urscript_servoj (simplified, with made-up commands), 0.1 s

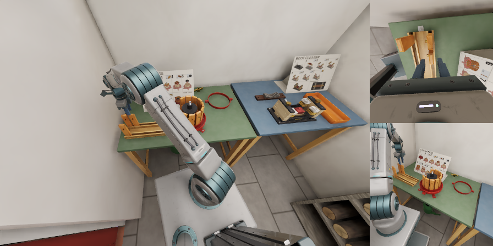R joints -29 47 -1 73 1 60 -51, 614 295 180, 0 1 -100, 98 -20 0, 32. Torso joints 561. Base. Camera -6 127 764, 57 -19 -80, -32 -95 0
servoj([-0.4992, 0.8188, -0.0211, 1.2671, 0.0234, 1.0512, -0.8949])
rq_move(181)
set_torso([0.561])
set_base([0.000, 0.000, 0.0000])

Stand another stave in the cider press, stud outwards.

servoj([-0.4982, 0.8230, -0.0203, 1.2719, 0.0234, 1.0418, -0.8961])
